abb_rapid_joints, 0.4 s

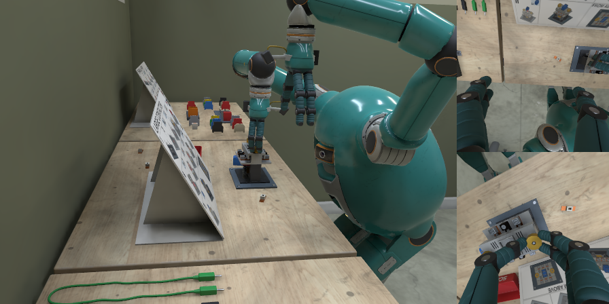R joints 142 31 -76 92 114 -93 24, 400 90 121, 0 -1 -100, 35 94 -1, 16, tips 0 -17 145, 12 16 146, -12 16 146. L joints 35 140 22 97 -38 104 -59, 374 315 276, 0 0 -100, 0 -100 0, 126, tips 0 75 145, 12 -74 147, -12 -74 147. Torso joints 348. Base. Camera 639 1083 443, -15 -94 -32, -99 14 3
T_ROB_R: MoveAbsJ [142.3,31.4,-76.0,92.0,113.9,-93.2,23.6], vmax, fine, tool0;
T_ROB_R: g_MoveTo 16.0;
T_ROB_R: Set_thumb [0.0,-17.1,145.0];
T_ROB_R: Set_index [11.5,16.0,145.9];
T_ROB_R: Set_middle [-11.5,16.0,146.2];
T_ROB_L: MoveAbsJ [35.2,139.9,22.1,96.5,-37.8,103.7,-58.8], vmax, fine, tool0;
T_ROB_L: g_MoveTo 126.1;
T_ROB_L: Set_thumb [0.0,75.1,145.4];
T_ROB_L: Set_index [11.5,-74.1,146.5];
T_ROB_L: Set_middle [-11.5,-74.1,146.5];
Set_torso [347.5];
Set_base [0.0,0.0,0.0];

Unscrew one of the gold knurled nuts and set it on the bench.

T_ROB_R: MoveAbsJ [137.9,29.8,-69.8,91.1,109.8,-98.1,-29.5], vmax, fine, tool0;
T_ROB_R: g_MoveTo 1.3;
T_ROB_R: Set_thumb [0.0,-2.0,138.9];
T_ROB_R: Set_index [11.5,5.5,142.1];
T_ROB_R: Set_middle [-11.5,4.5,142.2];
T_ROB_L: MoveAbsJ [35.3,139.9,22.1,96.4,-37.9,103.8,-58.9], vmax, fine, tool0;
